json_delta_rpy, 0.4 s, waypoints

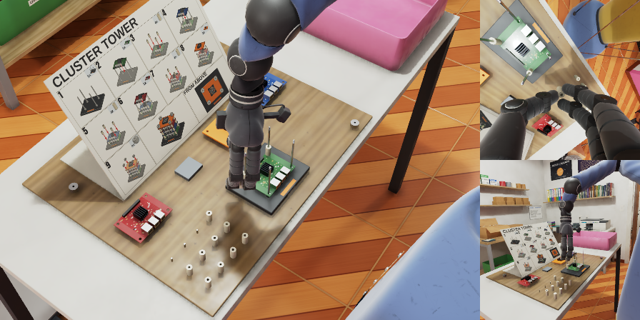R 516 54 128, -13 18 -98, -89 41 19, 0, tips 0 -13 176, 15 12 178, -15 6 176. Camera -79 463 1088, 51 -35 -78, -57 -82 0

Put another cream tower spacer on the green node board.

{"arm": {"position": {"x": -6.6, "y": -63.6, "z": 40.7}, "rotation": {"roll": -0.2, "pitch": 0.3, "yaw": 4.1}, "thumb": {"thumb_x": 0.0, "thumb_y": 3.4, "thumb_z": -1.2}, "index": {"index_x": 0.0, "index_y": -5.0, "index_z": -2.2}, "middle": {"middle_x": 0.0, "middle_y": 0.0, "middle_z": -0.3}}}
